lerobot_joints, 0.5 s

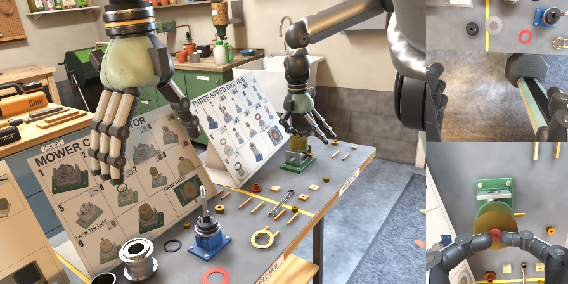R joints 105 41 -117 98 -73 8 -37, 543 -258 104, 0 -2 -100, -100 -5 0, 8, tips 0 -15 128, 23 101 130, 0 11 131, -23 100 132. L joints 2 137 11 121 -71 45 -138, 386 398 360, -1 0 -100, 0 -100 0, 126, tips 0 76 145, 23 -74 147, 0 -74 147, -23 -74 147. Torso joints 801. Base. Camera 23 641 535, 66 -65 -39, -73 -68 -11
{"right_j1.pos": 105.4, "right_j2.pos": 40.8, "right_j3.pos": -117.1, "right_j4.pos": 98.3, "right_j5.pos": -72.6, "right_j6.pos": 8.4, "right_j7.pos": -36.9, "right_grip.pos": 6, "right_thumb_x.pos": 0.0, "right_thumb_y.pos": -15.0, "right_thumb_z.pos": 128.3, "right_index_x.pos": 23.0, "right_index_y.pos": 101.2, "right_index_z.pos": 130.4, "right_middle_x.pos": 0.0, "right_middle_y.pos": 10.7, "right_middle_z.pos": 130.7, "right_ring_x.pos": -23.0, "right_ring_y.pos": 100.0, "right_ring_z.pos": 131.6, "left_j1.pos": 1.9, "left_j2.pos": 136.7, "left_j3.pos": 10.7, "left_j4.pos": 120.8, "left_j5.pos": -71.1, "left_j6.pos": 44.9, "left_j7.pos": -137.8, "left_grip.pos": 100, "left_thumb_x.pos": 0.0, "left_thumb_y.pos": 75.7, "left_thumb_z.pos": 144.9, "left_index_x.pos": 23.0, "left_index_y.pos": -74.1, "left_index_z.pos": 146.5, "left_middle_x.pos": 0.0, "left_middle_y.pos": -74.1, "left_middle_z.pos": 146.5, "left_ring_x.pos": -23.0, "left_ring_y.pos": -74.1, "left_ring_z.pos": 146.5, "t1.pos": 800.8, "forward.pos": 0.0, "left.pos": 0.0, "turn_left.pos": 0.0}

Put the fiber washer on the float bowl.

{"right_j1.pos": 104.9, "right_j2.pos": 40.8, "right_j3.pos": -117.2, "right_j4.pos": 98.1, "right_j5.pos": -72.2, "right_j6.pos": 8.0, "right_j7.pos": -37.0, "right_grip.pos": 5, "right_thumb_x.pos": 0.0, "right_thumb_y.pos": -14.7, "right_thumb_z.pos": 128.0, "right_index_x.pos": 23.0, "right_index_y.pos": 101.6, "right_index_z.pos": 130.6, "right_middle_x.pos": 0.0, "right_middle_y.pos": 9.0, "right_middle_z.pos": 129.5, "right_ring_x.pos": -23.0, "right_ring_y.pos": 101.9, "right_ring_z.pos": 129.8, "left_j1.pos": 1.9, "left_j2.pos": 136.7, "left_j3.pos": 10.7, "left_j4.pos": 120.8, "left_j5.pos": -71.1, "left_j6.pos": 44.9, "left_j7.pos": -137.8, "left_grip.pos": 100, "left_thumb_x.pos": 0.0, "left_thumb_y.pos": 75.7, "left_thumb_z.pos": 144.9, "left_index_x.pos": 23.0, "left_index_y.pos": -74.1, "left_index_z.pos": 146.5, "left_middle_x.pos": 0.0, "left_middle_y.pos": -74.1, "left_middle_z.pos": 146.5, "left_ring_x.pos": -23.0, "left_ring_y.pos": -74.1, "left_ring_z.pos": 146.5, "t1.pos": 800.8, "forward.pos": 0.0, "left.pos": 0.0, "turn_left.pos": 0.0}
